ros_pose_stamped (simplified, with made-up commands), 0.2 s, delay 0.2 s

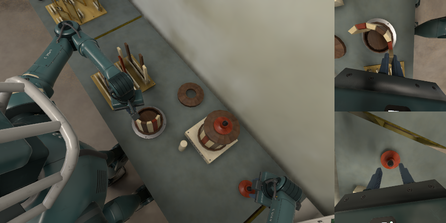R 548 -392 74, 0 0 -100, -84 -54 0, 47. L 318 144 170, 0 0 -100, -92 38 0, 9. Base. Camera 256 -169 871, 24 30 -93, 81 -58 2
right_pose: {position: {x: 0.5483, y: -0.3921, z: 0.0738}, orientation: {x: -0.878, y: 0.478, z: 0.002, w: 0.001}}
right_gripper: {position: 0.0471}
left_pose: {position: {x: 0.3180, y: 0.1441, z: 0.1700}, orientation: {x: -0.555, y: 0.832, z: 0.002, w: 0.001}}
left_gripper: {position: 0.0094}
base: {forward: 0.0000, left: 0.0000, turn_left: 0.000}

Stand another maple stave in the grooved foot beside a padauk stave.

left_pose: {position: {x: 0.3185, y: 0.1382, z: 0.1602}, orientation: {x: -0.559, y: 0.829, z: 0.002, w: 0.001}}
left_gripper: {position: 0.0004}
